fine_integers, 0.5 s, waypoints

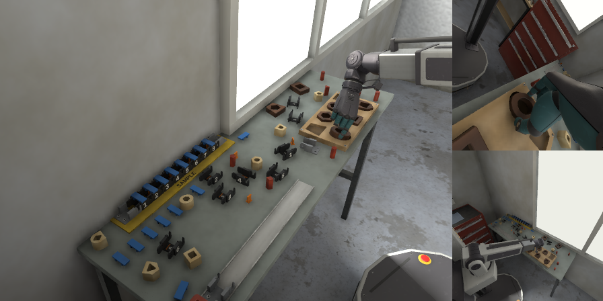R 536 86 35, 11 14 -98, -64 76 4, 27, tips 15 14 122, 15 78 123, 7 33 78, -9 30 71, -16 30 61. Base. Camera -68 1010 761, 63 -46 -62, -59 -81 0
53606,8563,3545,-10164,28037,1465,2690,1539,1387,12200,1467,7850,12292,676,3305,7760,-862,2959,7111,-1614,2999,6076,0,0,0

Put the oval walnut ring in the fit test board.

53667,8567,6736,-9450,28419,984,1130,1631,3326,11789,1778,5209,11880,680,3183,7111,-854,2895,6496,-1634,3030,5830,-9,3,5
